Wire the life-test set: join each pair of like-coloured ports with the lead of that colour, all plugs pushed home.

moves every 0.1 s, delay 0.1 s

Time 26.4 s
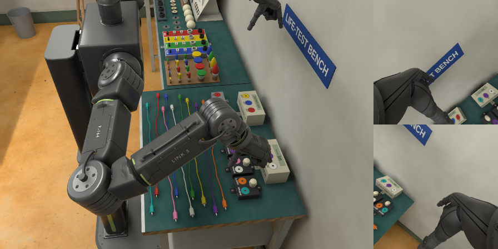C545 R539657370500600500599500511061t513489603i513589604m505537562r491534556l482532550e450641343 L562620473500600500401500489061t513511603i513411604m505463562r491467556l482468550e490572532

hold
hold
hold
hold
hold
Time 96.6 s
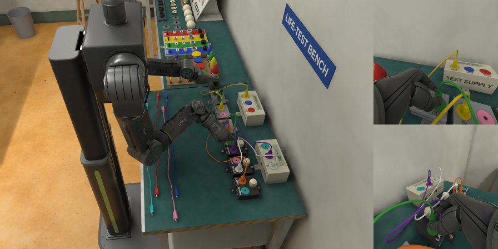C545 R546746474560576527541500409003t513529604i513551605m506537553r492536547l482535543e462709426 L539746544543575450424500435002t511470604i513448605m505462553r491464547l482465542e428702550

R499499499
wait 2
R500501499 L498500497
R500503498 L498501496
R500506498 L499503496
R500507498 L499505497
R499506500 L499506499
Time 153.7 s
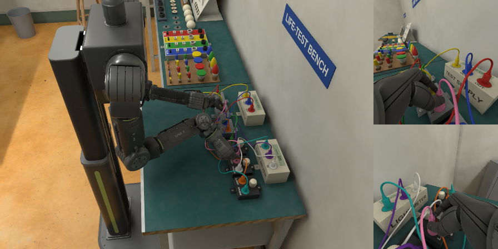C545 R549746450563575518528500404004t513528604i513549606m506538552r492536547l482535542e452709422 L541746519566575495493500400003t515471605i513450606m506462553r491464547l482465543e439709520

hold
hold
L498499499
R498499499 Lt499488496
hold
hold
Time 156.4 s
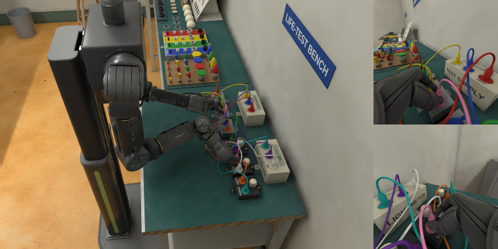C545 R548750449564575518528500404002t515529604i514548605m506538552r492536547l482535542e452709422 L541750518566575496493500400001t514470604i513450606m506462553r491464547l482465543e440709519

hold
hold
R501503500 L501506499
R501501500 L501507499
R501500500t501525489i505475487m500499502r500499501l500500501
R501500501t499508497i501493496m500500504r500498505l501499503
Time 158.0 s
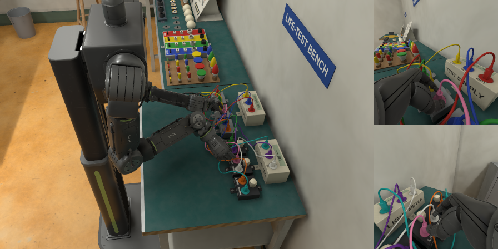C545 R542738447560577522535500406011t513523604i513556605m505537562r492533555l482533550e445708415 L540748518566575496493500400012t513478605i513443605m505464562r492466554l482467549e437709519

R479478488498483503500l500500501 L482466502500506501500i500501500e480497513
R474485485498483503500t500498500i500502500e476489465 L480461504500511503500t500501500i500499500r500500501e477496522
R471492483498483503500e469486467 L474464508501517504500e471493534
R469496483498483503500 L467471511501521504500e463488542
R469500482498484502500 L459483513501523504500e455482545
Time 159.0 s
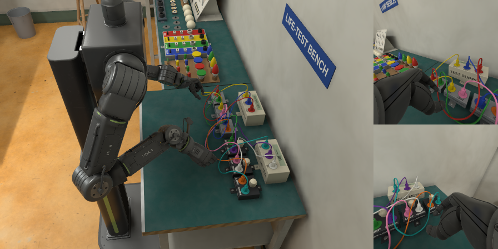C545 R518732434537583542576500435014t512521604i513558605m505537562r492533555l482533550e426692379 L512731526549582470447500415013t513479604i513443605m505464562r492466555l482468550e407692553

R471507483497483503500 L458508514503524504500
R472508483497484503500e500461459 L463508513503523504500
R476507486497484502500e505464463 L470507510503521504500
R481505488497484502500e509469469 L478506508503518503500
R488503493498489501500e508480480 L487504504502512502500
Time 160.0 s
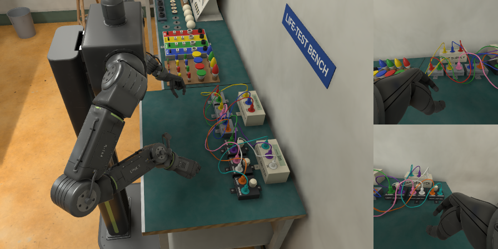C545 R503735426518587546593500463014t512521604i513558605m505537562r492533555l482533550e427673360 L492735532528587458417500444013t513479604i513443605m505464562r492466555l482468550e403668576

hold
R501500500 L501500501
hold
L501500501
hold
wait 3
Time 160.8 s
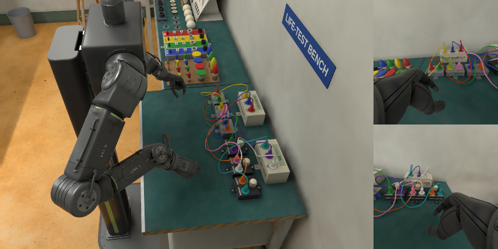C545 R504735426518587546593500463014t512521604i513558605m505537562r492533555l482533550e428673360 L492736532528587458417500444013t513479604i513443605m505464562r492466555l482468550e404668576

hold
hold
hold
hold
hold
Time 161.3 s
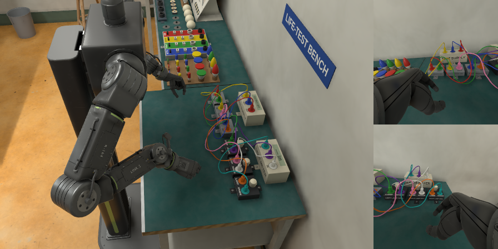C545 R504735426518587546593500463014t512521604i513558605m505537562r492533555l482533550e428673360 L492736532528587458417500444013t513479604i513443605m505464562r492466555l482468550e404668576

done
